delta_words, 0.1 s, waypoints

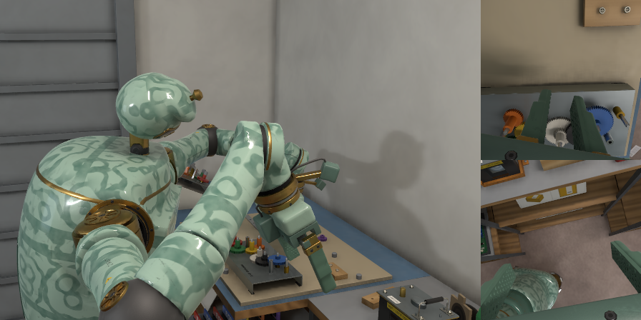R 105 364 793, 39 91 14, 34 0 -94, 110. L 140 564 1445, 0 100 -1, 9 -1 -100, 24. Base. Camera 680, 0 24 97, 100 0 0

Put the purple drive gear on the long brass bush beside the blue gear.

R right 0 tipaway 0 L right 52 down 2 away 90 tipaway 0 B500500500
